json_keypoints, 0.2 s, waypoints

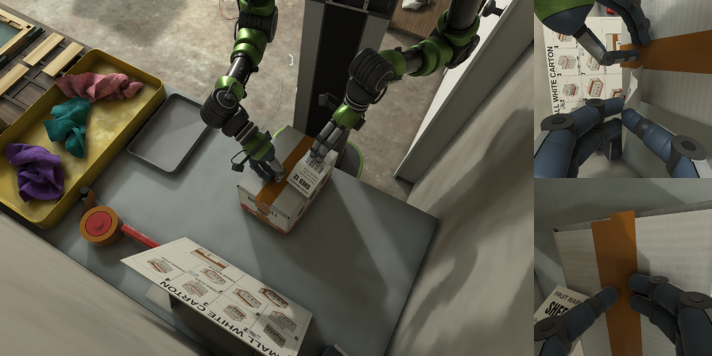R 427 -35 170, 12 41 -90, -24 -87 -43, 11, tips 0 -14 145, 12 14 147, -12 14 147. L 369 64 251, 75 -32 -58, -53 22 -82, 0, tips 0 6 145, 12 -7 146, -12 -6 147. Base. Camera 838 112 1062, -40 -16 -90, -36 93 -1
{"right": {"points": [413.2, -83.9, 278.9, 430.8, -21.2, 176.9, 423.4, -48.3, 163.7], "thumb": [0.0, -14.2, 145.4], "index": [11.5, 14.2, 146.8], "middle": [-11.5, 13.6, 147.0]}, "left": {"points": [278.8, 102.3, 320.5, 363.7, 66.6, 243.0, 374.4, 62.2, 259.3], "thumb": [0.0, 6.4, 145.1], "index": [11.5, -7.1, 146.0], "middle": [-11.5, -6.0, 146.5]}, "base": [0.0, 0.0, 0.000]}

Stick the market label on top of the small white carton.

{"right": {"points": [414.7, -85.8, 295.4, 433.0, -20.4, 194.7, 424.1, -53.2, 178.8], "thumb": [0.0, -14.5, 145.5], "index": [11.5, 19.6, 148.5], "middle": [-11.5, 20.8, 149.4]}, "left": {"points": [266.9, 79.2, 305.7, 362.0, 49.9, 237.9, 371.4, 46.9, 255.3], "thumb": [0.0, 0.0, 142.8], "index": [11.5, -1.9, 143.9], "middle": [-11.5, -0.9, 144.5]}, "base": [-0.1, 0.0, 0.000]}
